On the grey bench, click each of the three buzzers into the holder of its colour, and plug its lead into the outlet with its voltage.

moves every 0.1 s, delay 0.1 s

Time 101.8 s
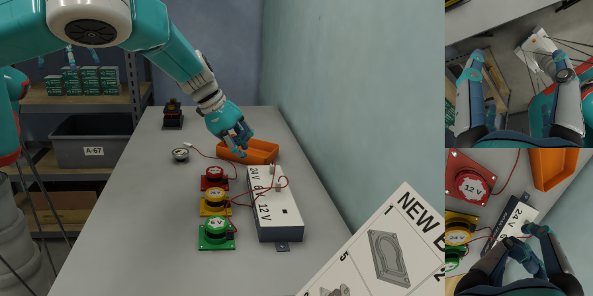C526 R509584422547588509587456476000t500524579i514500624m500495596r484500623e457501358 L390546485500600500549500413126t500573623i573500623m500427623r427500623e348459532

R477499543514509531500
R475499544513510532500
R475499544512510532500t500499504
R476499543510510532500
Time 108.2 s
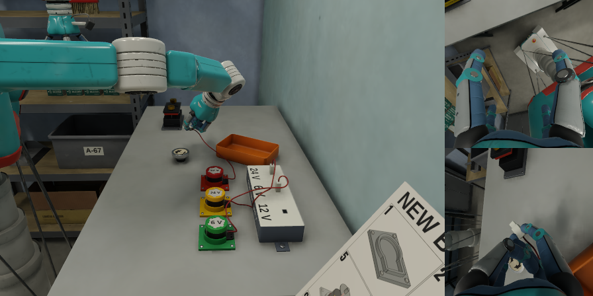C526 R476590474451577541555563445000t500524580i513500627m500495596r490500625e460530397 L390546485500600500549500413126t500573623i573500623m500427623r427500623e348459532

R521473472499496487500
R526483466498495483500
R530492462497494480500
R531497461497494478500
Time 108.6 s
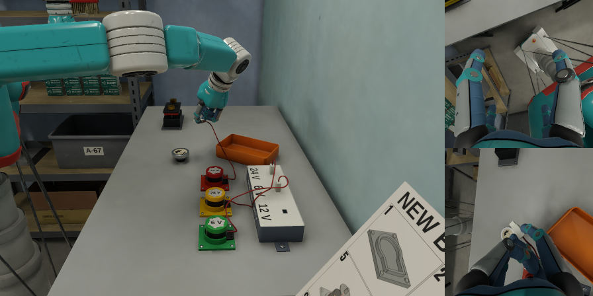C526 R485582464463585537568552447000t500524580i513500627m500495596r490500626e462520387 L390546485500600500549500413126t500573623i573500623m500427623r427500623e348459532

R531498459496494478500e499482471
R527498457495493479500e497481471
R522498456495493479500e495482467
R517499453494493478500e492482462
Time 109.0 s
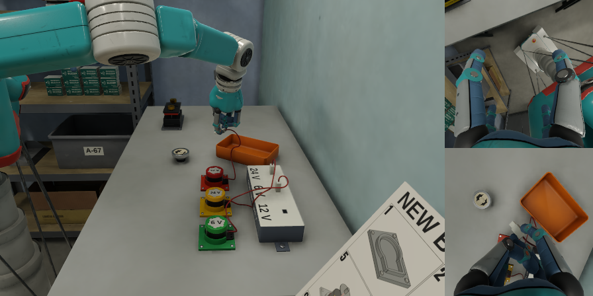C526 R500581443493596528587520454000t500524580i513500627m500495596r490500626e462512374 L390546485500600500549500413126t500573623i573500623m500427623r427500623e348459532

R512499450493493478500e490483461
R508499449492493479500e487484461
R505499448492493480500e485486461
R503499449492493481500
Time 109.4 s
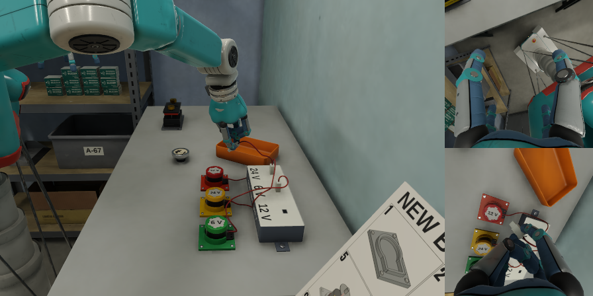C526 R506581421522596518592486464000t500524580i513500627m500495596r490500626e457504357 L390546485500600500549501413126t500573623i573500623m500427623r427500623e348459532

R503499449491494481500
R504500448490494480500
R507499450489493479500
R517499456488494479500
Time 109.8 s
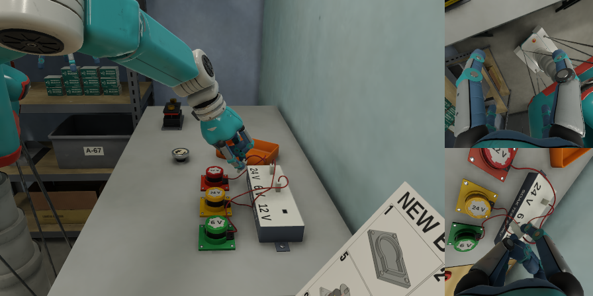C526 R508581398548587510586455477000t500524580i513500627m500495596r490500626e449501340 L390546485500600500549500413126t500573623i573500623m500427623r427500623e348459532

R527500462487494478500
R535504475488495481500
R536508486490496485500
R525511492494498491500
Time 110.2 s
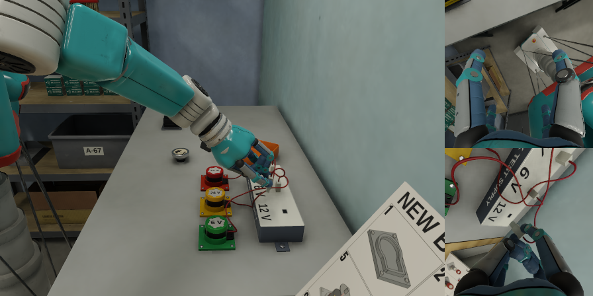C526 R521583384571571500570429494000t500524580i513500627m500495596r490500626e446505334 L390546485500600500549501413126t500573623i573500623m500427623r427500623e348459532

R511513493e506506507
R503507495
hold
hold
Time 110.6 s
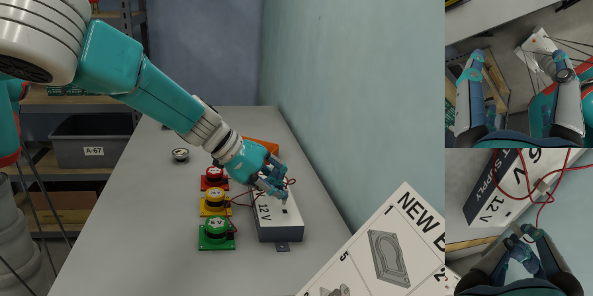C526 R526587382574567499567426498000t500524580i513500627m500495596r490500626e449508337 L390546485500600500549501413126t500573623i573500623m500427623r427500623e348459532

R499499500
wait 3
R501503498503495500500
R503508497507491500500
R503509496507491500500
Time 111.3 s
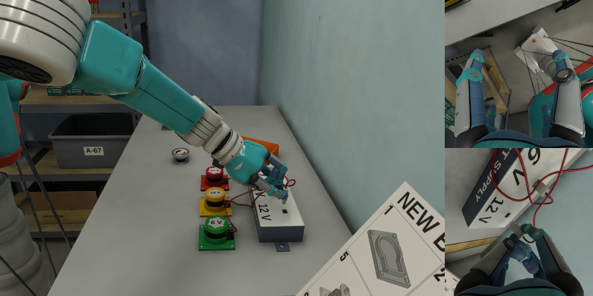C526 R526588382574567500567426498000t500524580i513500627m500495596r490500626e449508336 L390546485500600500549500413126t500573623i573500623m500427623r427500623e348459532

R502507497506492499500
R500503498
hold
hold
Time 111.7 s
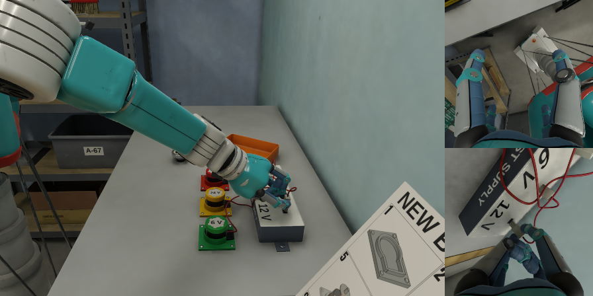C526 R527592381574566516567425499000t500524580i513500627m500495596r490500626e447511332 L390546485500600500549501413126t500573623i573500623m500427623r427500623e348459532

hold
hold
R499501500500500498500
R498502501501501496500
R498503501
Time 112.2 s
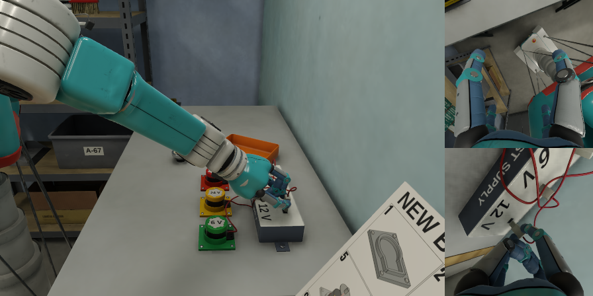C526 R527592381575565516566425499000t500524580i513500627m500495596r490500626e447512332 L390546485500600500549500413126t500573623i573500623m500427623r427500623e348459532

R499504500
R500504500
R500504500
hold
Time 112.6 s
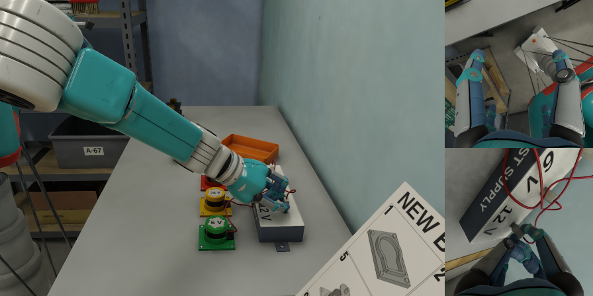C526 R526594381576563515564423498000t500524580i513500627m500495596r490500625e448514332 L390546485500600500549500413126t500573623i573500623m500427623r427500623e348459532

hold
R499501500
hold
hold
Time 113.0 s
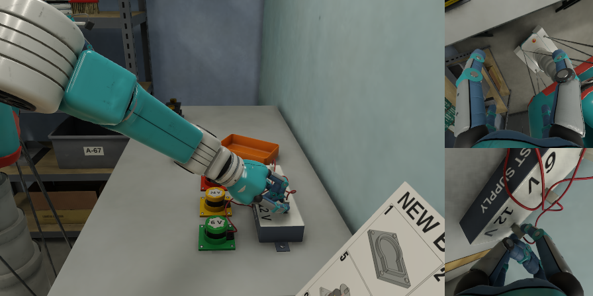C526 R527594381576563515564423498000t500524580i513500627m500495596r490500625e448514332 L390546485500600500549500413126t500573623i573500623m500427623r427500623e348459532

hold
R500504500
R500507500
hold
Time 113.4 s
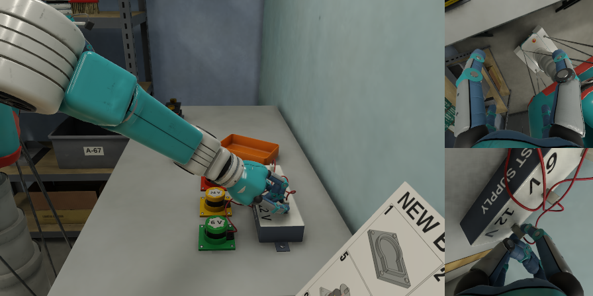C526 R527595381576563515564423498000t500524580i513500627m500495596r490500625e448514332 L390546485500600500549500413126t500573623i573500623m500427623r427500623e348459532

R500503500
hold
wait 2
R500499500
R500496500
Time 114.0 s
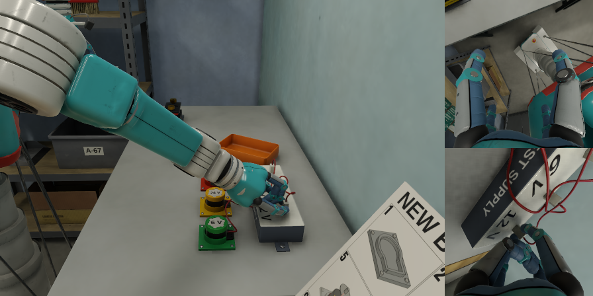C526 R526595381576563515564423498000t500524580i513500627m500495596r490500625e448515333 L390546485500600500549500413126t500573623i573500623m500427623r427500623e348459532

R500496500
hold
hold
Rt500499504i506500500r497500500
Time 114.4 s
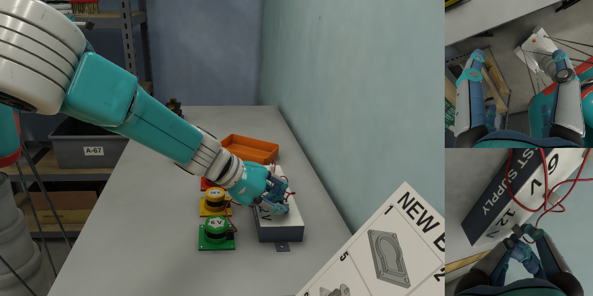C526 R526595381576563515564423498000t500524580i513500627m500495596r490500626e448514332 L390546485500600500549501413126t500573623i573500623m500427623r427500623e348459532

Rr496500500
Rt500499505i506500500r495500500
Ri506500500r497500501
Ri502500499r499500500
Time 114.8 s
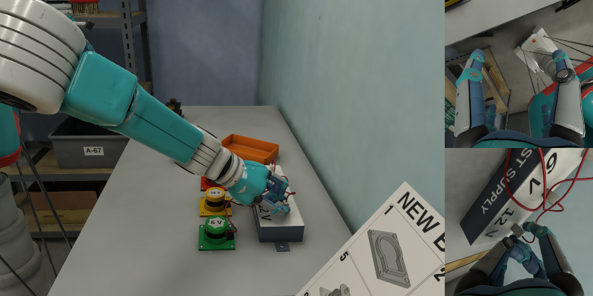C526 R527595381576563515564423498000t500524579i519500627m500495596r486500625e448514332 L390546485500600500549500413126t500573623i573500623m500427623r427500623e348459532

Ri499500498r500500498
Ri497500498r499500499
Rt500500504i496500497r499500498
hold
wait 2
